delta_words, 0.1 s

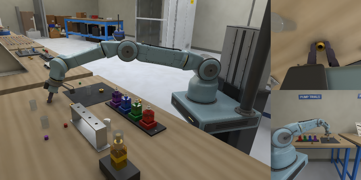R -426 432 858, -38 92 -13, -32 0 95, 22. Base. Camera 448, 1 40 92, 100 -2 0

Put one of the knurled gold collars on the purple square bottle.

R right 1 up 4 close 10 B500500500
